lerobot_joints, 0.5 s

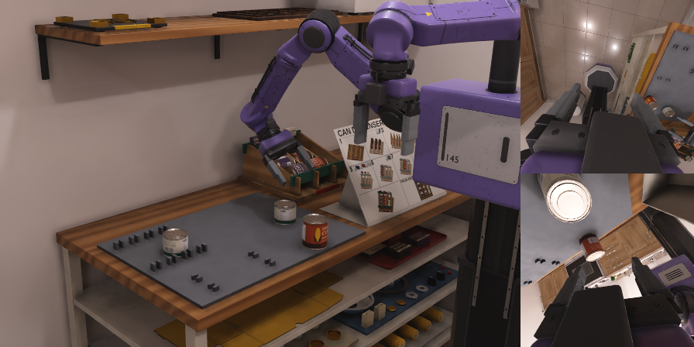R joints 148 32 -65 107 59 -102 54, 208 -481 1051, -1 76 -65, -92 25 30, 86. L joints 152 -8 38 68 21 -103 71, 489 -17 1288, 0 0 -100, 0 -100 0, 94. Torso joints 839. Base. Camera 1450 621 1599, -67 -67 -31, -71 70 1
{"right_j1.pos": 148.2, "right_j2.pos": 31.9, "right_j3.pos": -64.7, "right_j4.pos": 106.7, "right_j5.pos": 58.9, "right_j6.pos": -102.4, "right_j7.pos": 53.5, "right_grip.pos": 92, "left_j1.pos": 152.3, "left_j2.pos": -8.1, "left_j3.pos": 38.1, "left_j4.pos": 67.9, "left_j5.pos": 21.4, "left_j6.pos": -103.1, "left_j7.pos": 70.6, "left_grip.pos": 100, "t1.pos": 838.7, "forward.pos": 0.0, "left.pos": 0.0, "turn_left.pos": 0.0}

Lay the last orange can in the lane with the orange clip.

{"right_j1.pos": 150.2, "right_j2.pos": 36.3, "right_j3.pos": -51.1, "right_j4.pos": 119.0, "right_j5.pos": 61.1, "right_j6.pos": -89.9, "right_j7.pos": 34.7, "right_grip.pos": 92, "left_j1.pos": 152.2, "left_j2.pos": -8.3, "left_j3.pos": 38.1, "left_j4.pos": 67.8, "left_j5.pos": 21.3, "left_j6.pos": -103.1, "left_j7.pos": 70.6, "left_grip.pos": 100, "t1.pos": 839.3, "forward.pos": 0.0, "left.pos": 0.0, "turn_left.pos": 0.0}
